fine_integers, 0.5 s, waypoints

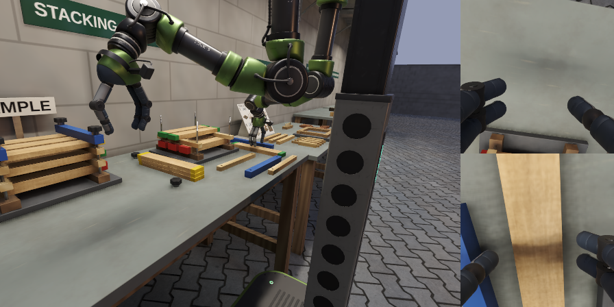R 405 -373 52, 0 0 -100, 4 100 0, 72, tips 0 -45 145, 12 44 147, -12 44 147. L 295 476 257, 0 0 -100, -8 100 0, 57, tips 0 37 145, 12 -37 147, -12 -36 147. Base. Camera -194 780 354, 54 -80 -28, -82 -57 4
40455,-37326,5202,604,31404,4,7234,0,-4517,14506,1152,4416,14672,-1151,4437,14653,29505,47619,25705,-1271,31385,-14,5665,0,3718,14488,1152,-3677,14677,-1151,-3637,14657,0,0,0

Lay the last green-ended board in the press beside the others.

40578,-37344,2278,601,31403,2,5932,0,-3762,14508,1151,3760,14673,-1151,3782,14653,29511,47615,25712,-1269,31386,-9,5650,0,3743,14491,1151,-3597,14671,-1152,-3585,14645,-13,-13,0
